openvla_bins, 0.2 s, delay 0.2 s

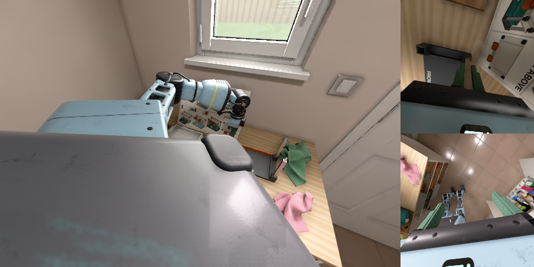R 346 276 -120, 0 74 67, 31 64 -70, 110. L 178 5 729, 1 75 67, 43 -60 67, 14. Base. Head 72 42. Camera 583, 0 -75 -67

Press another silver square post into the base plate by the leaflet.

128 128 128 128 128 128 255 128 128 128 128 128 128 1 128 128 128 128 128
